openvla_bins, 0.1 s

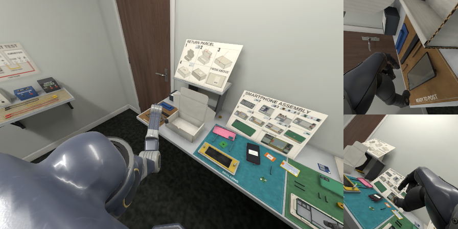R 472 349 343, 2 -9 100, 2 -100 -9, 9, tips 15 30 125, 16 63 125, 6 44 74, -10 40 66, -21 39 60. L -141 -6 934, -55 36 76, -50 58 -64, 40, tips 15 -9 116, 15 -85 117, 7 -43 74, -10 -40 66, -21 -39 60. Base. Head 40 40. Camera 663, 0 -76 -65

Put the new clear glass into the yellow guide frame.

128 128 128 128 128 128 22 128 128 128 128 128 128 128 128 128 128 128 128 128 128 128 126 126 132 129 131 138 106 128 128 128 128 128 128 128 128 128 128 128 128 128 128 128 128 128 128 128 128
